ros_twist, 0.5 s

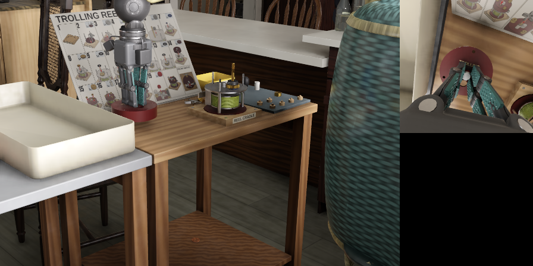R 691 146 79, 2 -1 -100, -9 -100 1, 16. Camera -363 1101 473, 62 -71 -33, -75 -66 1

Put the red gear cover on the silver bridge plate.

twist: {linear: {x: -0.072, y: -0.167, z: 0.162}, angular: {x: 0.01, y: 0.01, z: 0.00}}
gripper: {position: 0.009}
